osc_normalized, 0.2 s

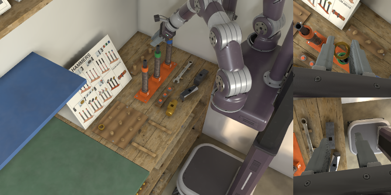R 257 -283 256, 0 -16 -99, -100 -8 1, 46. L 537 -64 315, 53 26 -80, 44 -90 0, 29. Base. Camera -85 1026 1452, 32 -53 -79, -85 -53 1

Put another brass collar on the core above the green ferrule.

[0.000, 0.000, 0.000, 0.000, 0.000, 0.000, 0.02, -0.042, -0.101, -0.065, -0.002, 0.002, -0.020, 0.97, 0.000, 0.000, 0.000]
